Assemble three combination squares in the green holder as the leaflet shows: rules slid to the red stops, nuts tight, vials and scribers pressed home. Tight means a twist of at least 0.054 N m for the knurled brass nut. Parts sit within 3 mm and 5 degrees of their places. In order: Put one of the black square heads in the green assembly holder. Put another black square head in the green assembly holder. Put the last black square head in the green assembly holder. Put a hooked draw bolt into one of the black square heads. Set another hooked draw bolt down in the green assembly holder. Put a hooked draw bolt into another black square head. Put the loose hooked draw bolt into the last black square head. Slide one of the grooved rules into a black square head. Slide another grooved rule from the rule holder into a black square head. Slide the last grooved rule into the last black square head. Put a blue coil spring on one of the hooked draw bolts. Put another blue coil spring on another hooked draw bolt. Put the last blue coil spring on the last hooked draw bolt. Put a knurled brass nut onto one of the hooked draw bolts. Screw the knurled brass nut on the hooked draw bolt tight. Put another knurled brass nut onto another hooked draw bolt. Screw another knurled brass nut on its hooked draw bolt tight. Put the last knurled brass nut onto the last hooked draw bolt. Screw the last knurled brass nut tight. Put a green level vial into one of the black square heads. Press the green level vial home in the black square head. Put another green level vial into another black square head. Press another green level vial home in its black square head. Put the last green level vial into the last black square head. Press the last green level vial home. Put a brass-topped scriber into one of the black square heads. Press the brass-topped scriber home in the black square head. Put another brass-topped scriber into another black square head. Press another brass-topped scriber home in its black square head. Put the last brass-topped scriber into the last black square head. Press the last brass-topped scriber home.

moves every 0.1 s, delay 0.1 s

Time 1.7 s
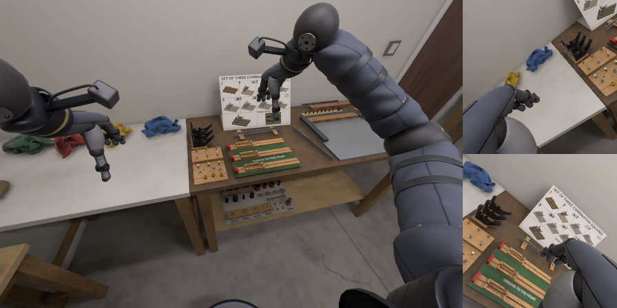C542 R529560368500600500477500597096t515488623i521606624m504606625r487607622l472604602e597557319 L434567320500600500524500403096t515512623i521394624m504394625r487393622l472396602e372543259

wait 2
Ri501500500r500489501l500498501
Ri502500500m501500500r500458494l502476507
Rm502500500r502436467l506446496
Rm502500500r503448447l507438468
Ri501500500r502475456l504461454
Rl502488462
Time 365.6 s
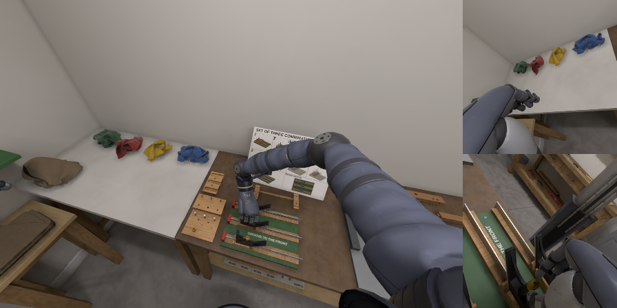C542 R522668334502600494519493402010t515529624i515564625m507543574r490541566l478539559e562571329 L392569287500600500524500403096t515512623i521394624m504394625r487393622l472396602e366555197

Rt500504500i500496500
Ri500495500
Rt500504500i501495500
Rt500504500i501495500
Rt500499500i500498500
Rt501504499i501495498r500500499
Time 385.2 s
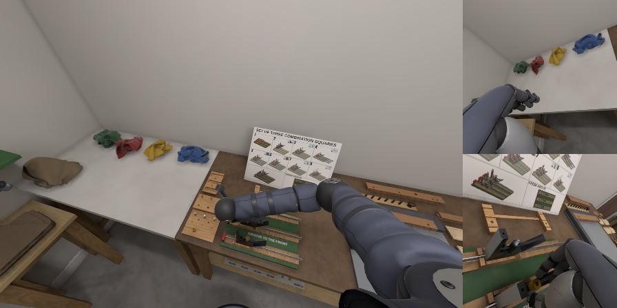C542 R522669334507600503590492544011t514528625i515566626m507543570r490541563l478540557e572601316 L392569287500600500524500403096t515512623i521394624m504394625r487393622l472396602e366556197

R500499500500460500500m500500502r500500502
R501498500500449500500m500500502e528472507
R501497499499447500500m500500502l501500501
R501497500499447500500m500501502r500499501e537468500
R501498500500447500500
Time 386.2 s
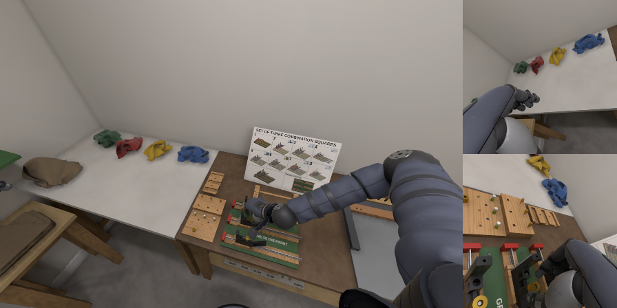C542 R521667334497600506437493577011t514528625i515565626m507543574r490540566l478539560e602573314 L392569287500600500523500403096t515512623i521394624m504394625r487393622l472396602e366556198

R500502502499446500500
R499501503499447500500
R498501503499447500500e472487518
R498501502499447500500i500501499
R500502501499448500500e478516510
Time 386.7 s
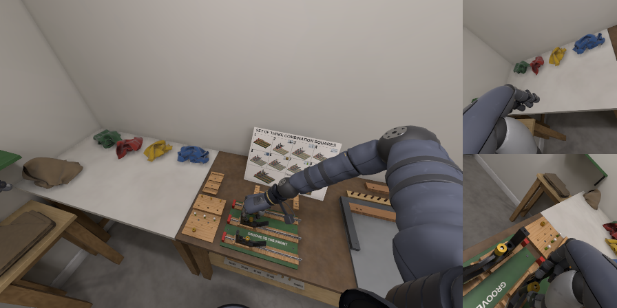C542 R521669334494600500401494487011t514528625i515565626m507543574r490540566l478539560e596561320 L392569287500600500524500403096t515512623i521394624m504394625r487393622l472396602e366556197

R500501501499465500500
R502501501499486499500
hold
hold
hold
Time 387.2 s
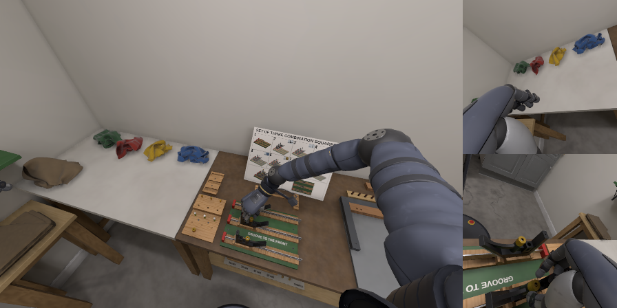C542 R522669334495600496415494447011t515528625i515565625m507543574r490540566l478539560e588565323 L392569287500600500524500403096t515512623i521394624m504394625r487393622l472396602e366556197

R499500500
Rt500507500i500497501
hold
Ri500496500
Rt500501500i501494500
Rt500500499i501494500
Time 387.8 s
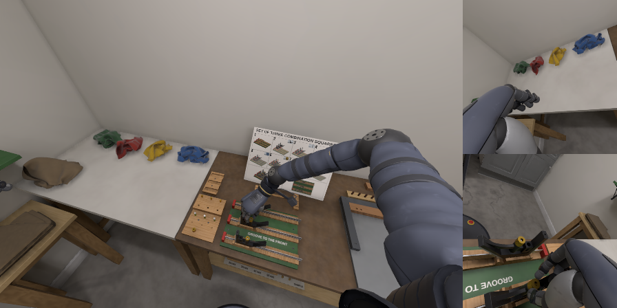C542 R521669334495600496415494448005t515533625i515562626m507543574r490540566l478539560e588565323 L392569287500600500523500403096t515512623i521394624m504394625r487393622l472396602e366556197

Ri500496500
Rt501509497i501496498l500500499
Rt501516496i501492496m500500497r500500497l501500498
Rt502519494i502488495l501500497
Rt502517495m500500497r500500497
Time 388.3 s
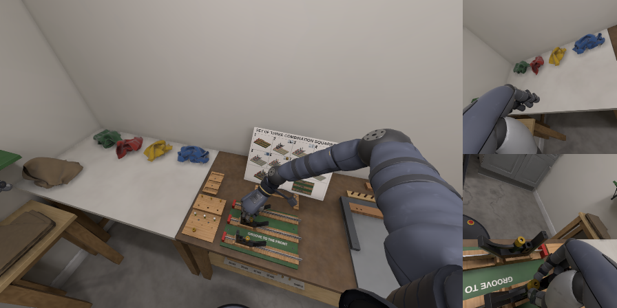C542 R522669334495600496415494448003t515533624i516559625m507543574r490540565l479539559e588565323 L392569287500600500524500403096t515512623i521394624m504394625r487393622l472396602e366556197

R500500499500508500500i502487495m500500497r500500497l501501497e512504494
R499500499501528500500m500500497r500500497e530507484
R499500499501545500500m500500497r500500497l501501498
R499499499500552501500i502488496m500500497r500500497l500500498
R498499500500553501500
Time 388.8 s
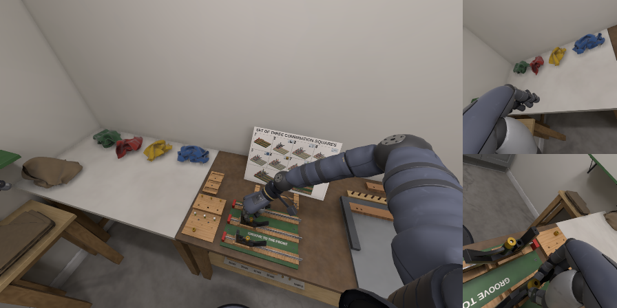C542 R522668334494600499402494482002t515534624i516558625m507544569r490540561l479540555e597565318 L392569287500600500523500403096t515512623i521394624m504394625r487393622l472396602e366556198

R497499501501553501500m500500497r500501497l500500498e498492502
R498499501501552500500e505513495
R500501500500552499500m500500497l500501498e512535487
R500501500500552499500e509549484
R501501500500553499500t507517495m500501498r499501499l500501499
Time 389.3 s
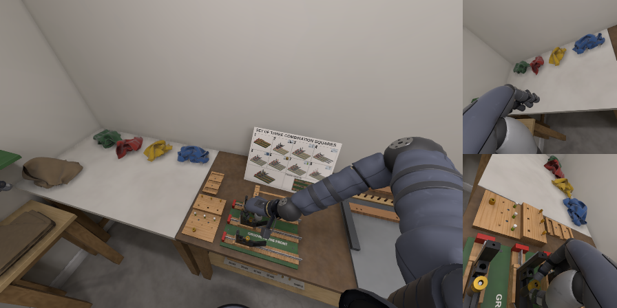C542 R521669335495600505431493572003t512533625i516558625m507544565r490540557l479540552e601568316 L392569287500600500524500403096t515512623i521394624m504394625r487393622l472396602e366556198

R500501500501553499500
R498500500501552499500e465535508
R498500501500552499500t504517495r500502499l500501500
R498500501500553499500e458529507
R499500499501545500500
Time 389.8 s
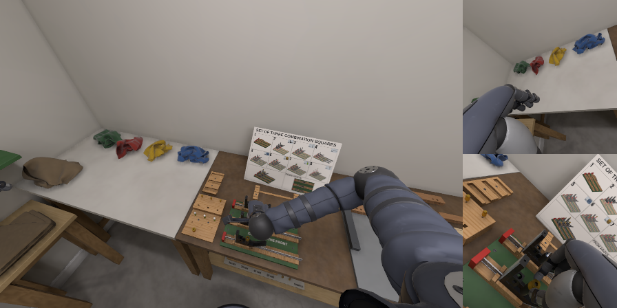C542 R522669335502600507521493597003t512534624i516558625m507545563r490542556l478541551e590590315 L392569287500600500524500403096t515512623i521394624m504394625r487393622l472396602e366556198

R498500499501524499500t509516495e479512502
R498501500500507499500
R498500501
Rt511515495
Rt507509498i501493498
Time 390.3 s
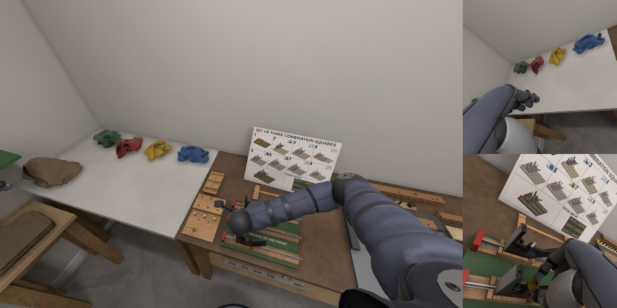C542 R522669334505600506559492581001t511535624i516558625m507545563r490543556l478542551e580595317 L392569287500600500523500403096t515512623i521394624m504394625r487393622l472396602e366556198

Rt501502500i500499500
Rt499499500i500501500
Rt500498500i500502500
Rt501497500i500503500
Rt502495500i500504500m500500502r500499501l500499501
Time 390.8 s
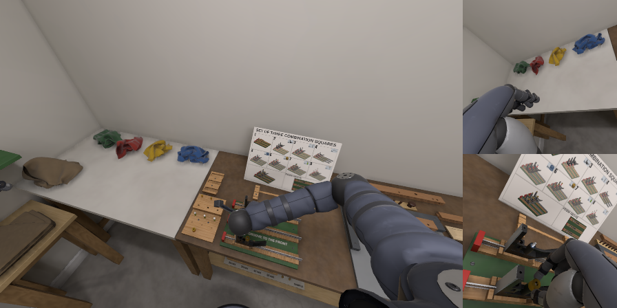C542 R522669334505600506558492581005t509533624i516561626m507545563r490543556l478542551e580595317 L392569287500600500524500403096t515512623i521394624m504394625r487393622l472396602e366556198

Rt503496500i499504500r500499502l500500503
Rt503497500i499502500m499499507r500498506l500499504
Rt503499500m499499504r500499504l501497504
Rt502500500m500497505r500497504l501498505
R500500500500492500500m500499504r500498503
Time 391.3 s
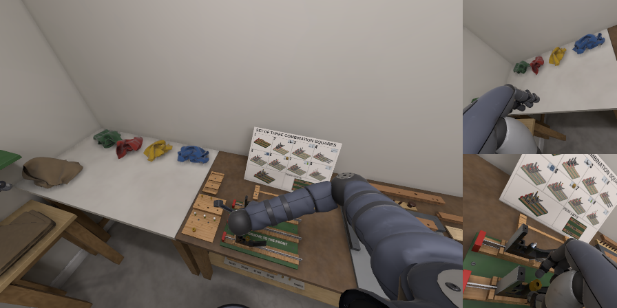C542 R522669334505600506558492581011t513528624i515565626m506544568r490541561l478540555e580595317 L392569287500600500524500403096t515512623i521394624m504394625r487393622l472396602e366556198

R500499500500472500500r500499503
R501498500500456500500m500500502l500500502e532472501
R502499500499449500500m500501502r500501502
R501500500499448500500e538466494
R500500499500448501500
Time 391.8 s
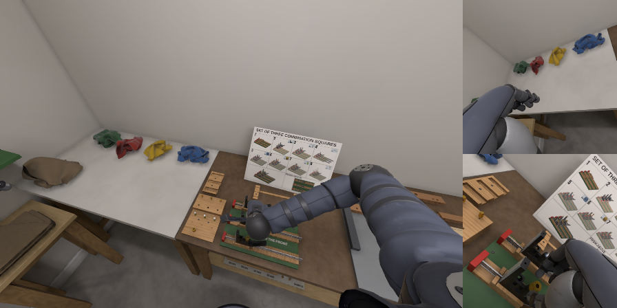C542 R522668335502600507506493600010t514529624i515565626m507542572r490539564l478539559e591586316 L392569287500600500523500403096t515512623i521394624m504394625r487393622l472396602e366556198

R500501499500456501500m500501501r500501501
R501501499500476500500
Rr500500501
R500499500499499501500
hold
